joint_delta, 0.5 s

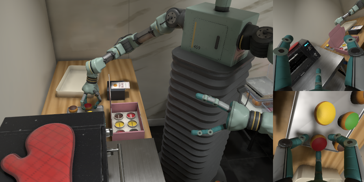R joints 14 54 -22 88 76 -83 80, 460 -474 38, 26 0 -97, 69 -70 18, 61, tips 0 -39 147, 33 19 146, -33 19 146. L joints 59 77 -76 115 -12 38 152, 453 200 388, 34 -94 -7, -94 -33 -4, 142, tips 0 82 147, 71 -41 147, -71 -41 147. Torso joints 496. Base. Camera 1061 483 870, -60 -58 -55, -70 71 3

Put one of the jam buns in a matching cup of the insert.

R499499500498498502499490t500505500i496498501m504498501 B500500500
